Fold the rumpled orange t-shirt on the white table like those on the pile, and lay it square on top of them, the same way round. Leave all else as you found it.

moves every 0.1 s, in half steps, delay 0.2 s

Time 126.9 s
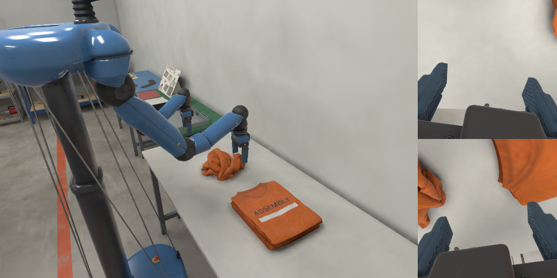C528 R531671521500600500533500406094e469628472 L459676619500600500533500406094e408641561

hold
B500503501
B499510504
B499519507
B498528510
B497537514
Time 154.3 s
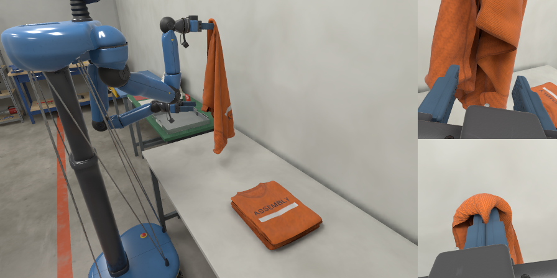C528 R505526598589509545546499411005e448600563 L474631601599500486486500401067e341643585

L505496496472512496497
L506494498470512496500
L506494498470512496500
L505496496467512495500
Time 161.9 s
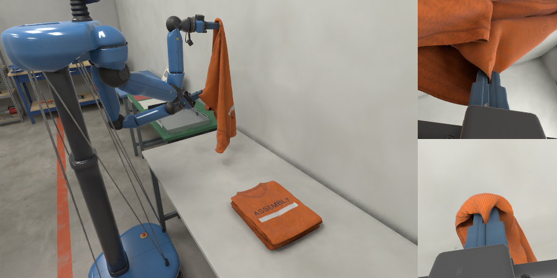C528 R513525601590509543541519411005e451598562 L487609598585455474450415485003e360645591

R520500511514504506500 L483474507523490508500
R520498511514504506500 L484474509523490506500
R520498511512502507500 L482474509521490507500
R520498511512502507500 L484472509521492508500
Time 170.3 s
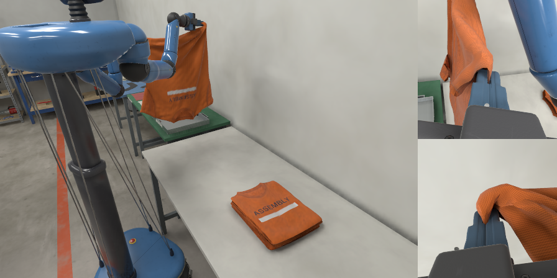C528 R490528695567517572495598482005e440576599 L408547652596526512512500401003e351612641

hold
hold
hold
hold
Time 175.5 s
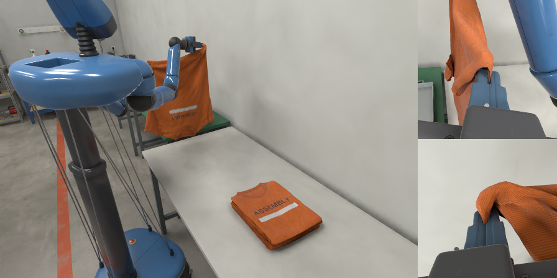C528 R489560696566517573495598482005e440608599 L407580652596526513513500401003e350645641

hold
hold
hold
hold
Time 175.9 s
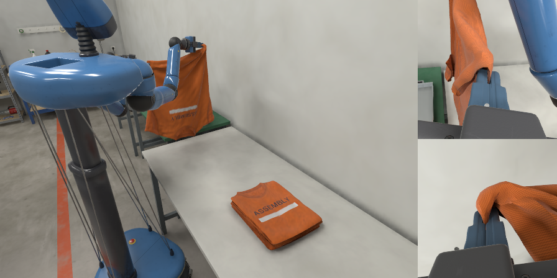C528 R489560696566517573495598482005e440608599 L407580652596526513513500401003e350645641

hold
hold
hold
hold
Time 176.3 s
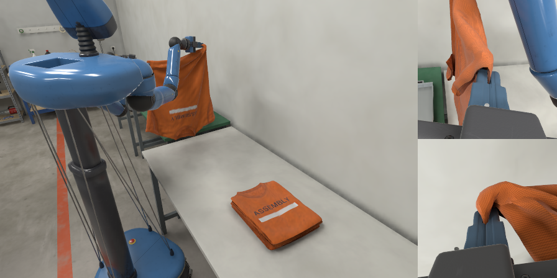C528 R489560696566517573495598482005e440608599 L407580652596526513513500401003e350645641

hold
hold
hold
hold
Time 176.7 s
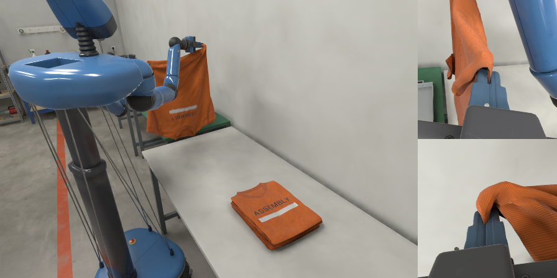C528 R489560696566517573495598482005e440608599 L407580652596526513513500401003e350645641

hold
hold
hold
hold
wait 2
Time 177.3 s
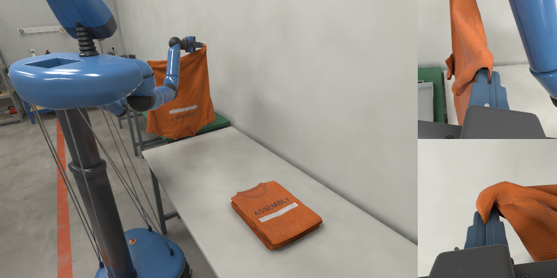C528 R489560696566517573495598482005e440608599 L407580652596526513513500401003e350645641

hold
hold
hold
hold
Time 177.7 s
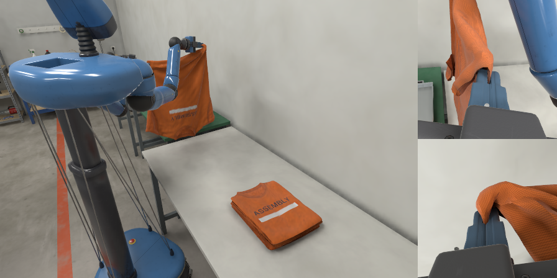C528 R489560696566517573495598482005e440608599 L407580652596526513513500401003e350645641

hold
hold
R499500498
R501506496 L496506495499506498500
R504514493498502501500 L495514489499514496500
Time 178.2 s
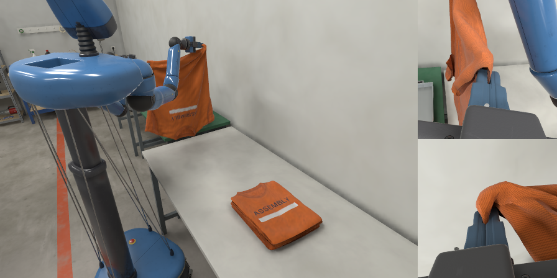C528 R489560696566517573495598482005e440608599 L407580652596526513513500401003e350645641

R509526487 L495526483501522496500
R511534480499502502500 L497534476500528494500
R515542473497504503500 L500540471500530492500
R518546468495504504500 L505546465500530494500
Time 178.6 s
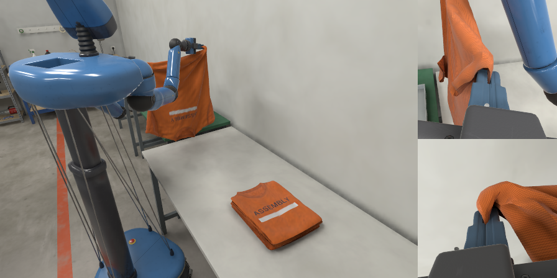C528 R489563694567518572494598481005e440611598 L407583650597524503503500400003e348648638

R525556455494506508500 L513556457501528498500
R532564443493508512500 L521564448504526501500
R534568438493508512500 L527566442507522502500
R535568434493506512500 L530564439505520503500
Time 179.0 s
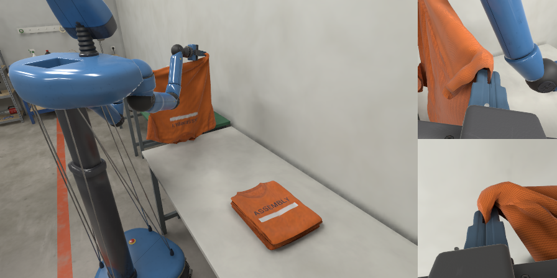C528 R493574687568523569490597478005e442621594 L408594643596519482481501402003e346658628

R537564433493506510500 L530562439504518501500
R535562434493506510500 L532562439504518501500
R533562434493508510500 L532562439504518501500
R533564434493508510500 L530562439504518501500
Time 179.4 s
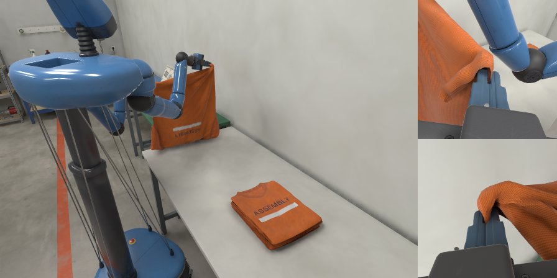C528 R501589673569533565480594473005e446633587 L414608630592521468467504406003e348667613

R533564434493506510500 L530560439505516503500
R535564434493506510500 L532562439505516503500
R535564434493506510500 L530562439505516503500
R534566436493508512500 L529564442507514504500
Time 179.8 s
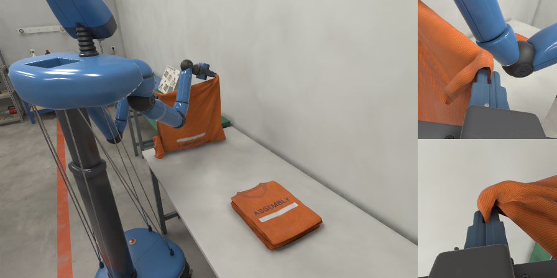C528 R508604658569541559472591470005e450643578 L421622616587523457454507411003e348673599

R532566439491508513500 L527564442510510507500
R532568439491508513500 L528566444511508509500
R532568437491506513500 L528566444511506509500
R532568437491506513500 L530566444511506509500
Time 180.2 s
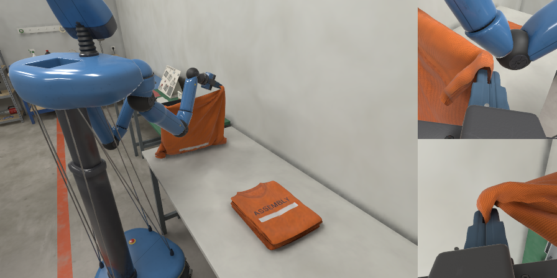C528 R516618644568550553462586467005e453652569 L428637603582528450445510417003e346676587

R532568437492508515500 L530566444513506509500
R530568439492508515500 L528566444513506509500
R530570439491508513500 L528566444511506509500
R530570439491508513500 L528566446510506507500
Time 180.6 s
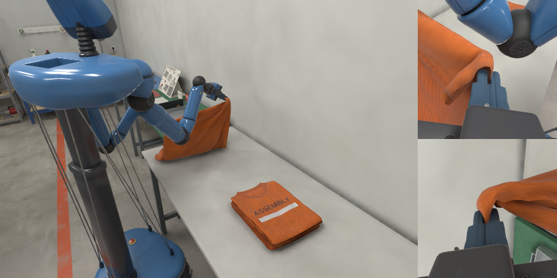C528 R523634630565560547452580464005e455658559 L435652590577538449440514421003e342677578

R531568441491506513500 L530566446510506507500
R529566442491506513500 L528562446511506509500
R524556452493506510500 L523550456510506507500
R517538466496504507500 L516536468507504504500
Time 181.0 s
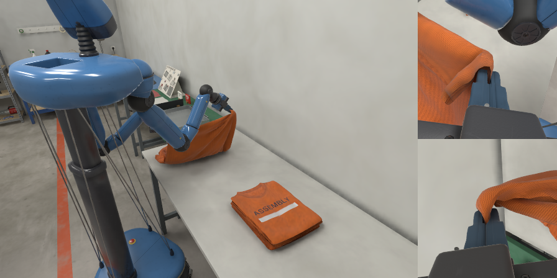C528 R529649617561569539442572462005e456663549 L441667578572547449436516425003e338677574

R508520483497502505500 L508518483
L501504498
hold
hold
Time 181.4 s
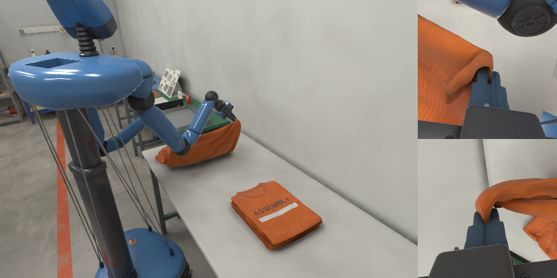C528 R533659609557574535437567461005e456665544 L445675570568553449433518428003e337678573

hold
hold
hold
hold
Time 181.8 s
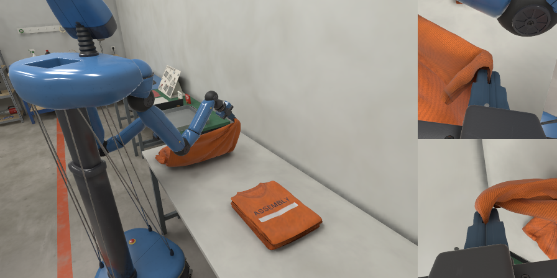C528 R533659609557574535437567461005e456665544 L445676571568553449433518428003e337678573

hold
hold
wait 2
R508514485499502502500 L504512486503500503500
R515532471497504505500 L511528474506500507500
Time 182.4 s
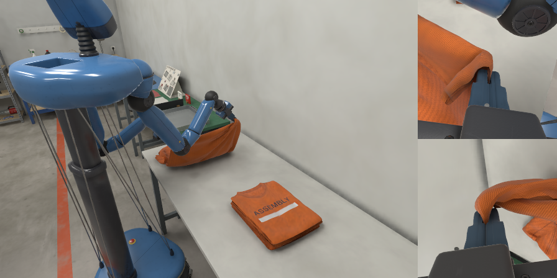C528 R533659609557574535437567461005e456665544 L445675571568553449433518428003e337677573

R523550456496504507500 L518544460507500509500
R529562442496504509500 L521554450509500510500
R532566437496504509500 L521558444509500510500
R530568437495504510500 L521558444510500512500
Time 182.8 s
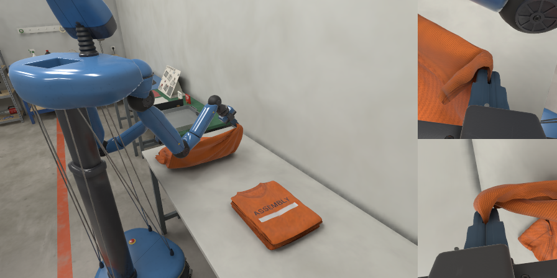C528 R537667602555577532433563461005e456667541 L448683564565558452432517429003e337677573

R530568439493504510500 L522560446512500511500
R529566440494506508500 L521558448511500509500
R524552452496504507500 L517546458507498509500
R517536464497502505500 L512532469506498507500
